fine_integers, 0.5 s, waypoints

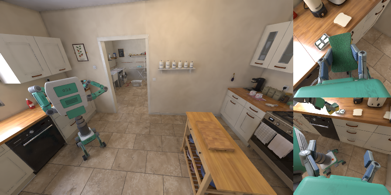R 318 -265 295, 35 71 -61, 72 -62 -31, 116. L 449 123 173, 72 0 -69, 0 -100 0, 46. Base. Camera -1933 152 1008, 62 -63 -46, -73 -68 -4
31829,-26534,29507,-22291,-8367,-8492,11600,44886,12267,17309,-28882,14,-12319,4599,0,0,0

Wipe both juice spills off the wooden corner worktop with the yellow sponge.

31713,-26569,29526,-22296,-8393,-8502,11600,44784,12267,17363,-28878,4,-12339,4463,-3105,-11682,-2623
